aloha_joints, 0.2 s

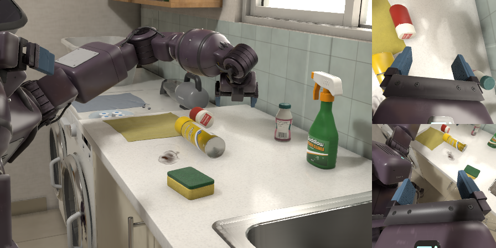R joints 113 44 3 140 -74 86 22, 457 -57 1188, -1 92 -40, 99 7 14, 94. L joints -10 122 54 90 -102 115 -54, 681 550 1019, -23 63 -74, 94 33 -1, 89. Torso joints 50. Camera 1045 -734 1330, -36 89 -28, 93 38 1
[-0.171, 2.124, 0.947, 1.576, -1.776, 2.008, -0.937, 0.94, 1.969, 0.770, 0.050, 2.445, -1.292, 1.506, 0.377, 1.00, 0.050]

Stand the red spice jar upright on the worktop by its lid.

[0.066, 2.132, 0.655, 1.594, -1.664, 2.014, -0.814, 0.94, 1.970, 0.770, 0.051, 2.444, -1.292, 1.506, 0.376, 1.00, 0.049]
